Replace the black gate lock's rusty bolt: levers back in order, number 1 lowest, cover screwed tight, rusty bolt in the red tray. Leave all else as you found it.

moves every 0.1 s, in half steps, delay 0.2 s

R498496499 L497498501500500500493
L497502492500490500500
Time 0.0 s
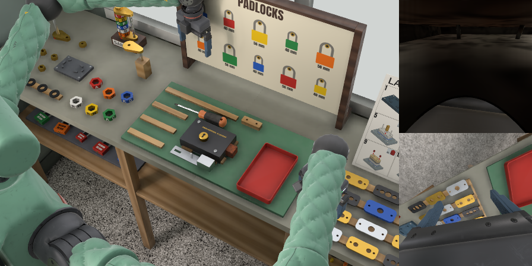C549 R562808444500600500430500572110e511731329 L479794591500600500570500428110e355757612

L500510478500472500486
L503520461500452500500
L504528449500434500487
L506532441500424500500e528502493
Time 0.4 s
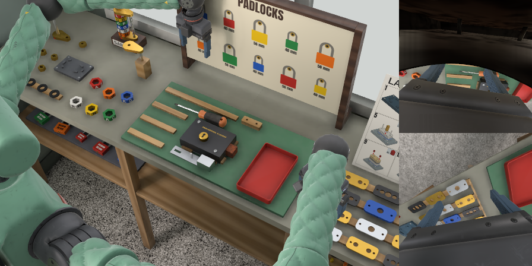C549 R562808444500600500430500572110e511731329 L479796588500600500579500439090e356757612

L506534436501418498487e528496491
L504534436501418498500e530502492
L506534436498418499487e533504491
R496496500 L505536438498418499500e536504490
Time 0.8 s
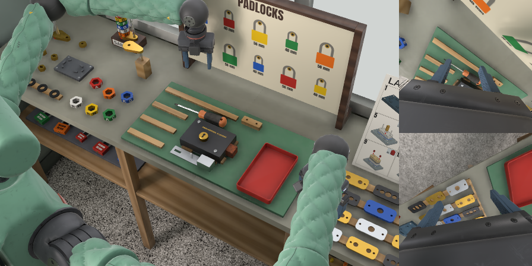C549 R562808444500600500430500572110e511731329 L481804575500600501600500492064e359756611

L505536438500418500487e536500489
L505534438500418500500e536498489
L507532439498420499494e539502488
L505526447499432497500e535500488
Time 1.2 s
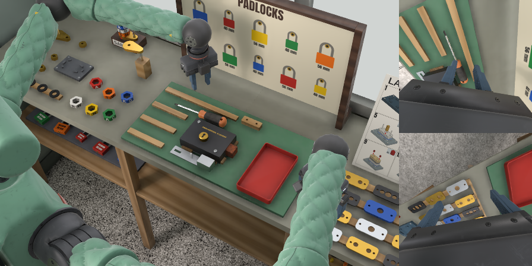C549 R562808444500600500430500572110e511731329 L483812562499600500586500551038e364755609

L502520463501450498500
L500510478500470500500
L498502490500488500500
hold
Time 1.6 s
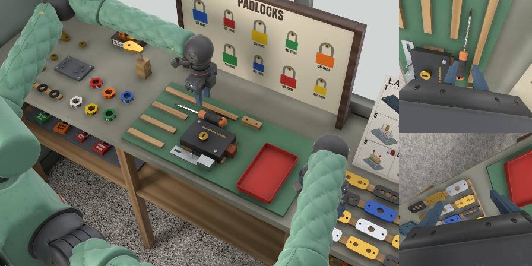C549 R562808444500600500430500572110e511731329 L484818552500600500558500582032e370754607

hold
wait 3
L496496500
hold
L496496500
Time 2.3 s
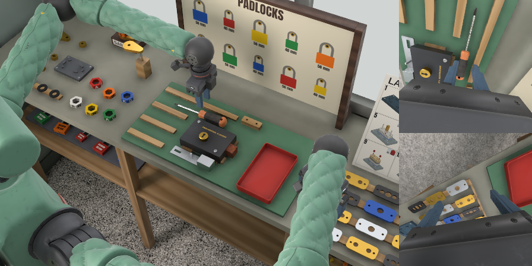C549 R562808444500600500430500572110e511731329 L484818551500600500553500585032e370754607

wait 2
L498496499
L502496496 B500500502
L507496490500502500500 B500500505
L512498484498504499500 B500500508
L517498479498506499500 B500500511
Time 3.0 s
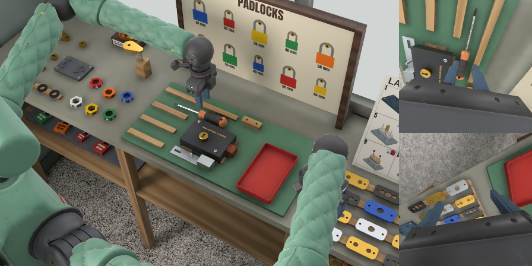C549 R562808445500600500430500571110e512731330 L484818551500600500553500585032e370753607

L522498473500506500500 B500500514
L526496468500506500500 B500500517
L530496465500508500500 B500500519
L533496463501508498500 B500500521
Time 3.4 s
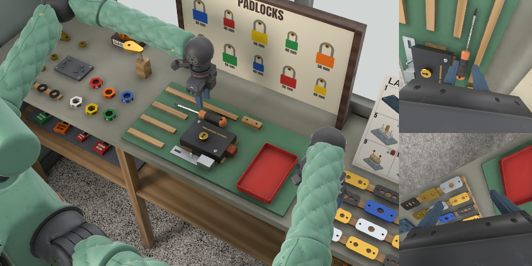C549 R561808451500600500428500569110e515731335 L484818551500600500553500584032e370754605

L534498461501508498500 B500500521
L534498461500508500500 B500500522
L534498456500510500500e556500476 B500500523
L533496458500510500500 B500500523
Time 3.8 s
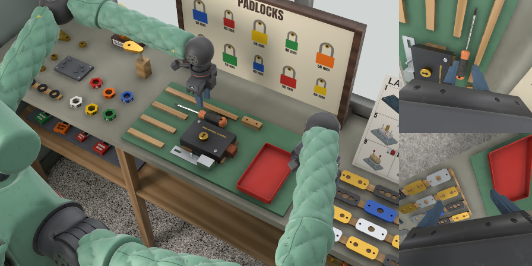C549 R559808464500600500424500565110e520731345 L484818551500600500553500585032e368754602

L534496461500508500500 B500500522
L531496462500508500500 B500500520
L527498466501508498500 B500500518
L525496470499506497500 B500500516
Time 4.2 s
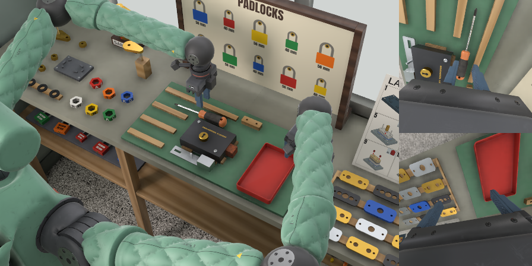C549 R556808478500600500419500559110e525731356 L484818551499600500553500585032e367753599

L520496476498504499500 B500500513
L514496480500504500500 B500500511
L509498486 B500500508
hold
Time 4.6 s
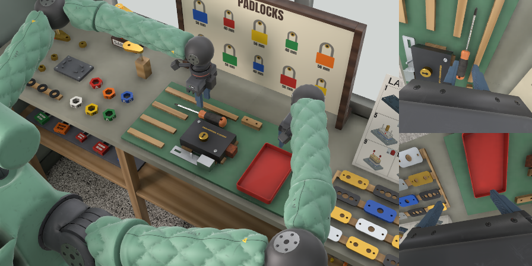C549 R554808487500600500417500555110e528731365 L484818551500600500553500585032e366754596

hold
L498496499
hold
hold
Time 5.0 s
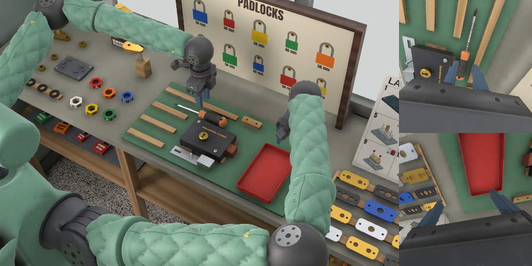C549 R553808490500600500416500554110e529731367 L484818551500600500553500585032e365753596

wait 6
L496512498
L496528498
L498546499500502500500
L499554497
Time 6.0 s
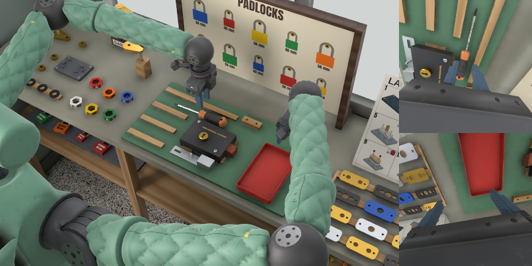C549 R553808490500600500416500554110e529731367 L484819551500600500553500585032e365754596

L497554496
L496546498
L496532498
L498520499
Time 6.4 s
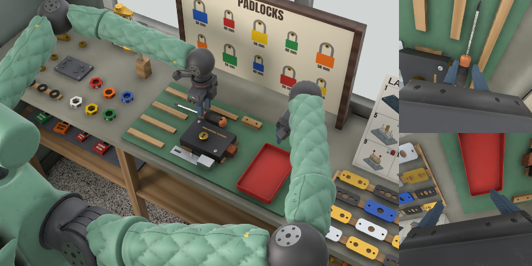C549 R553808490500600500416500554110e529731367 L484830551500600500554500584032e367760597

L498510499
hold
hold
L497496501500500500468
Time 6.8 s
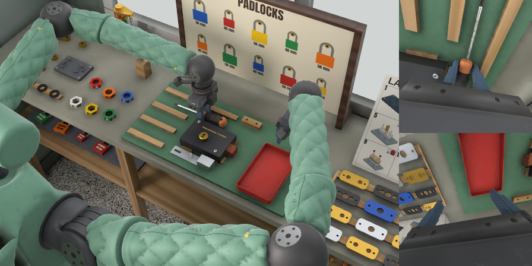C549 R553808490500600500416500554110e529731367 L484836551500600500554500584032e367763597

hold
hold
hold
hold
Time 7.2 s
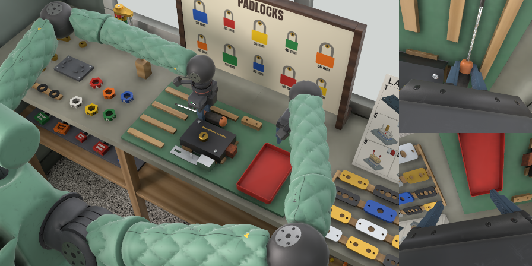C549 R553808490500600500416500554110e529731367 L484836551500600500554500584026e367763597

hold
R482488509503500504496 L496480498
R463478522506500510487 L496462498
R441464536511500519500 L496446498
R423454550515500525491 L496436498499500497500e501474494
R415448557518500526500 L493428497495500491500
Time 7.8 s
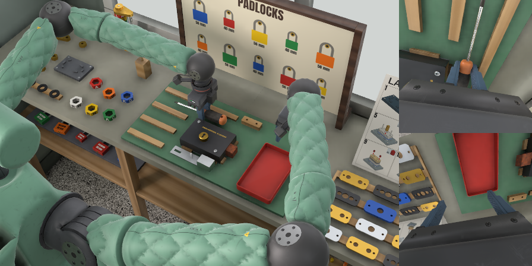C549 R550806493496600502416496554097e529730368 L484832551500600500554500584025e367762597

R411446562520500527491 L485424495489500481500
R408446563519500529500 L473424492479500466500
R408444563519500531490 L463426489470500452500
R406442562519500531500 L458428487464502445500
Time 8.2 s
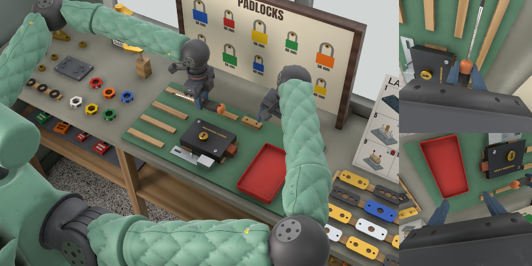C549 R533796504478597514419474552079e530729371 L483818550507600496554500584025e361756598

R410444559519500529491 L459436485464502445500
R412446560519500529500 L467448486470500455500
R412444560519500529492 L476462491478500467500e435556516
R414448559519500529500 L487480494488500483500
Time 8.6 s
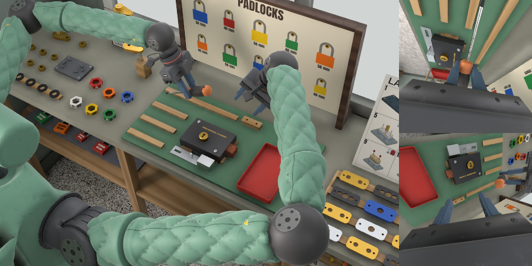C549 R514785518459587527427451547060e531728376 L475804547542587474554500584025e335768608

R415458557518500526500e523526549 L495492497
R429488548511500519500e524530551
R439516540506500510500e522528552
R453526529e519526544
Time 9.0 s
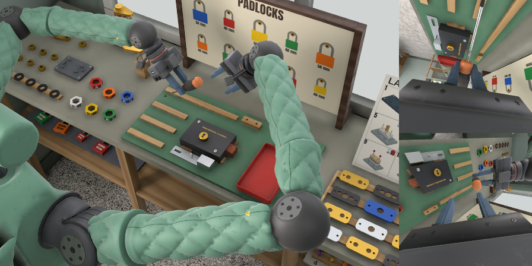C549 R496775531443573537438432539052e534729384 L472799546554577465554500584025e326774610

R467524518502502501497
R481512507501502503497
hold
hold
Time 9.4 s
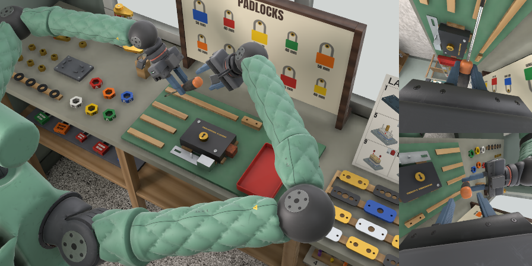C549 R486780538440570539442428538049e537734391 L472799546554577465554500584025e325774610

hold
hold
hold
hold
L496496498
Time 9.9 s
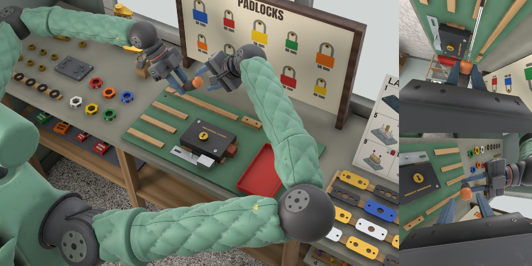C549 R485780538439569539442427538049e537734391 L472799546554577465554500584025e325774610

R494494499
hold
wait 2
R490508502502498501500
R483518507
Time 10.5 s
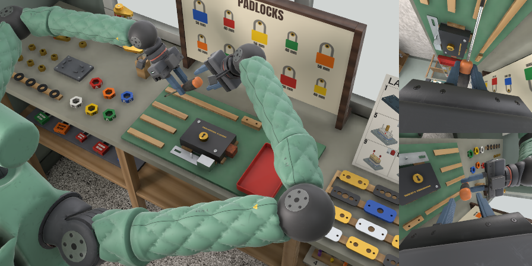C549 R485780538439569539442427538049e537734391 L472799546554577465554500584025e325774610

R476528513
R470532517501500503500
R465534519
R465534519
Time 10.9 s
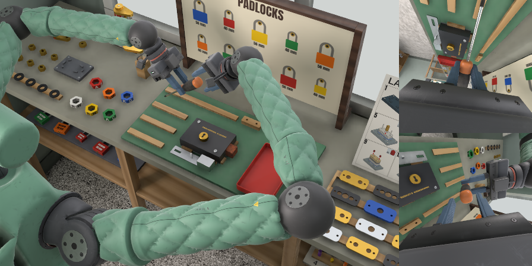C549 R482784539438568539442427537049e537734394 L472799546554577465554500584025e325774610

R467528518
R471524515
R477518511
R483512507
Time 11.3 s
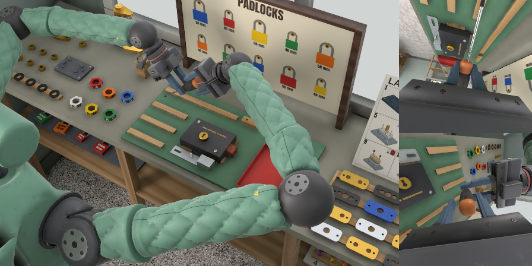C549 R476792544438567540443426536049e538734400 L472799546554577465554500584025e325774610

R489506504
hold
hold
R498496499501500498460
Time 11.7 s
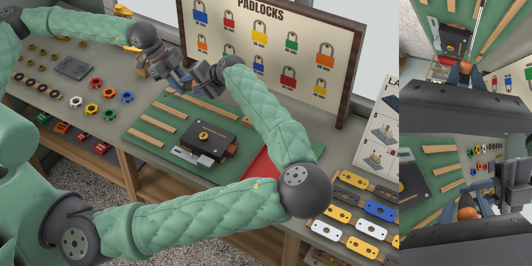C549 R472795546438567540443426536049e538733404 L472799546554577465554500584026e326774610

R498496499501500498460
R496496498500500500460
R496496498500500500460
hold
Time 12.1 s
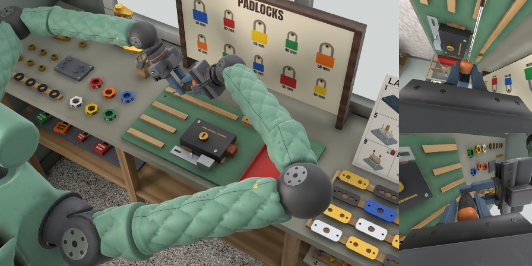C549 R472795546438567540443426536031e538733404 L472799546554577465554500584026e325774610

hold
hold
hold
L497496501500500500530
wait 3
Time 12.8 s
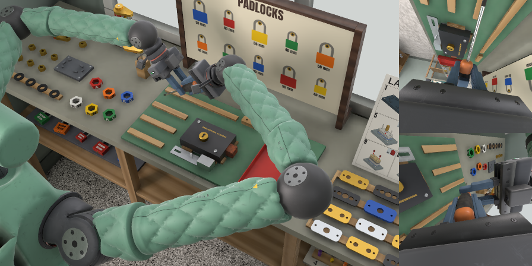C549 R472795546438567540443426536029e538733404 L472799546554577465554500584025e326774610

hold
hold
L493490501
L483478507
L471460515
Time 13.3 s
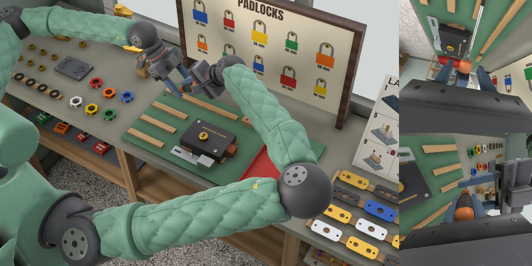C549 R472795546438567540443426536029e538733404 L472799546554577465554500584055e326774610

L458444522
L445448527509512500500
L434470526527530499500
R501494494494504499500 L427496523540546499500e465490499
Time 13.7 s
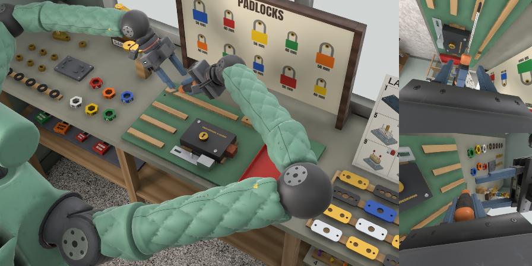C549 R472795546438567540443426536029e538733404 L465790550554577466555500584055e320772610

R508490484485510499500 L429514519547558503500
R515482469473522496500e482462491 L428524517548564505500
R521476455461534493500e477458483 L429526515545566508500
R526472446453542491500e468444483 L429524515542568509500
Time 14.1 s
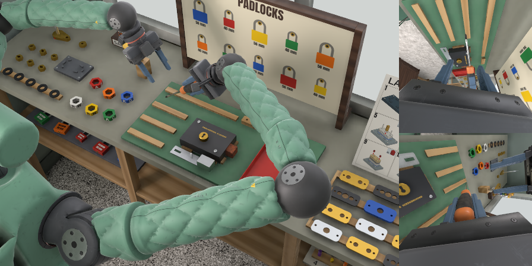C549 R474794543440571538445430545029e537730402 L450791555542587473581478555055e311769610

R529472443452548488500 L431526516539568512500
R529474443451554486500 L430526518535570514500
R527478442454556485500e444420491 L428526517531572515500e485502499
R527480442458558482500e457442493 L428524517527574517500e483500499
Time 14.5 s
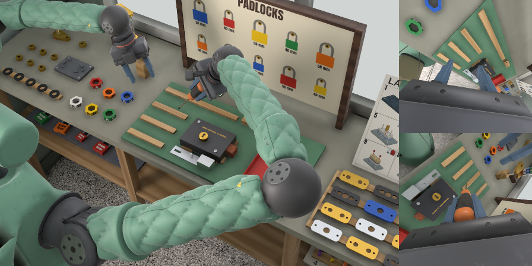C549 R480789532457585529462454580029e529718395 L435797559525596484597475501055e306768610

R528482440460560481500e468458493 L432522517526572519500e487502498
R527486442464562478500e462452500 L442518515520562518500e491504500
R526492441467562476500e463456503 L455514512513548515500e493504501
R523496447473558474500e473470505 L471508506506530510500
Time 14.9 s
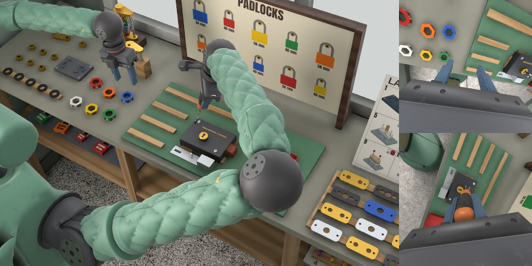C549 R486786519478596515499485599029e519704390 L421802563507600496585492447055e302767610

R521504455480552477500e485482508 L487502500
R514512467486536482500e490486515 L496498500501502503500
R505522485493516492500
R500522496
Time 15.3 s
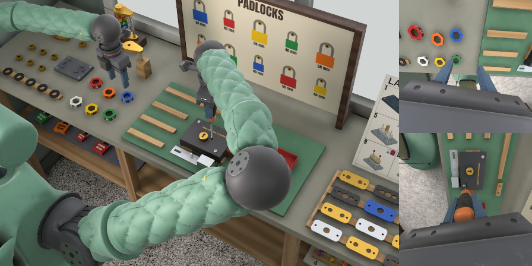C549 R491786509498600502538499593029e513697387 L416804564500600500574499432055e300768609

hold
hold
R496496498501500498500
hold
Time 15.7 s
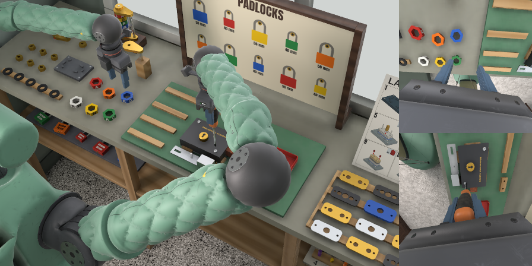C549 R492790508500600500541500591029e512697389 L416804564500600500574500433055e300767609

L498498499
hold
hold
hold
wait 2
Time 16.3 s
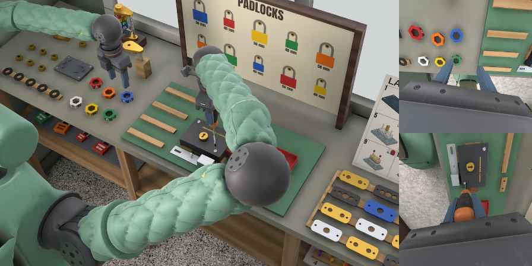C549 R492790508501600500541500591029e512696389 L416804564500600500574500433055e300767609

R496502494500514500500e515514510
R496508489499526502500e526528506
R498512490499524502500e521522508
R499510493500514500500
R497508496
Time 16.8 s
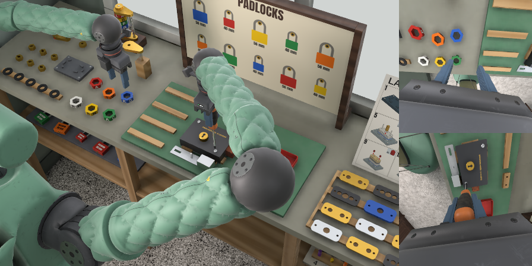C549 R492792507500600500552500585029e515699388 L416804564500600500574500433055e300767609

R496506498500496500500
R496502498500474500500
R498500499500448500500e516516512
R499500497499418502500
